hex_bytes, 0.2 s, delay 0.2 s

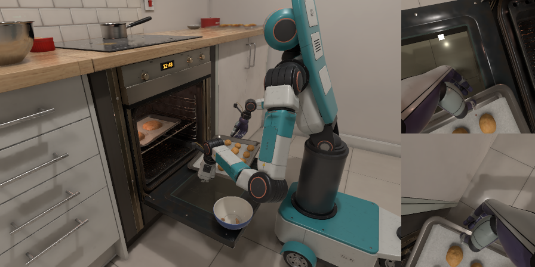R 185 703 1399, -65 59 -48, 28 77 57, 17, tips 15 31 122, 21 64 123, 4 64 123, -12 65 120, -28 66 108. L -7 704 1008, -3 60 80, 29 -76 58, 19, tips 14 -31 122, 21 -64 123, 4 -65 122, -13 -65 119, -28 -67 108. Camera 734, -1 44 90, 100 3 0

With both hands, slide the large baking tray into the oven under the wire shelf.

7F47FF800800800800CF3800800800800800800800800800800800800800800800800800800800800800CD2800800800800800800800800800800800800800800800
